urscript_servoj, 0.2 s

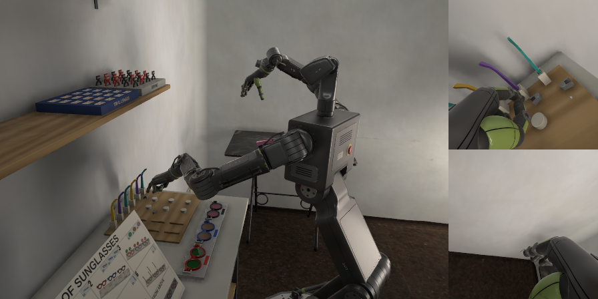R joints 118 43 -77 100 -95 98 -124, 480 -178 453, 0 0 -100, 100 0 0, 96, tips 15 -12 123, 21 106 124, 4 106 125, -13 107 122, -28 104 102. L joints 57 40 -67 79 21 -70 75, 631 309 47, 12 8 -99, -86 -49 -15, 0, tips 33 -78 94, 28 -110 122, 5 -40 64, -10 -37 59, -22 -37 55. Torso joints 453. Base. Camera -480 1206 782, 60 -73 -34, -77 -64 1
servoj([2.0679, 0.7580, -1.3507, 1.7515, -1.6572, 1.7052, -2.1655]) # right
rq_move(0) # right
set_thumb([0.015, -0.012, 0.123]) # right
set_index([0.021, 0.106, 0.124]) # right
set_middle([0.004, 0.106, 0.125]) # right
set_ring([-0.013, 0.107, 0.122]) # right
set_little([-0.028, 0.104, 0.102]) # right
servoj([0.9891, 0.6902, -1.1691, 1.3766, 0.3737, -1.2144, 1.3058]) # left
rq_move(255) # left
set_thumb([0.033, -0.078, 0.094]) # left
set_index([0.028, -0.110, 0.122]) # left
set_middle([0.005, -0.040, 0.064]) # left
set_ring([-0.010, -0.037, 0.059]) # left
set_little([-0.022, -0.037, 0.055]) # left
set_torso([0.453])
set_base([0.000, 0.000, 0.0000])

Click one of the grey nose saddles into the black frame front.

servoj([2.0671, 0.7575, -1.3512, 1.7500, -1.6577, 1.7045, -2.1664]) # right
servoj([0.9985, 0.6369, -1.1682, 1.2527, 0.3702, -1.1492, 1.2754]) # left
set_ring([-0.010, -0.038, 0.059]) # left
set_base([0.000, 0.000, -0.0002])
